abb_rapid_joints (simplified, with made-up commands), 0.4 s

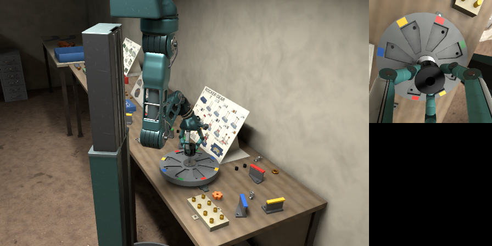R joints -75 -16 126 -37 -94 -135, 203 166 134, 2 -20 -98, -95 -31 4, 38, tips 0 -27 151, 25 14 151, -23 13 151. Torso joints 811. Base. Camera 203 -1147 878, -2 91 -42, 100 4 3
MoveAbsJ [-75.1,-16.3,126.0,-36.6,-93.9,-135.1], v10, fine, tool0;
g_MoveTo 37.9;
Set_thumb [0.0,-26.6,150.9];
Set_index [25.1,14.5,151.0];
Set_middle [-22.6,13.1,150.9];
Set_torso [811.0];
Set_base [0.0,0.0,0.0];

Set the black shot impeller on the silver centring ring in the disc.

MoveAbsJ [-75.0,-17.3,118.2,-36.6,-86.6,-129.8], v150, fine, tool0;
g_MoveTo 22.8;
Set_thumb [1.0,-20.3,148.8];
Set_index [2.1,10.5,142.0];
Set_middle [-3.5,10.0,142.9];
